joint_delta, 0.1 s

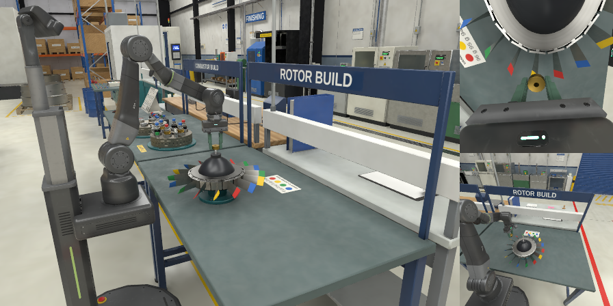R joints -8 24 93 0 63 -71, 492 -1 173, 0 0 -100, -98 19 0, 35. Torso joints 472. Base. Camera -49 -1368 593, 39 87 -29, 91 -42 -3

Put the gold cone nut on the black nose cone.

R562482479495539219465 B500500500
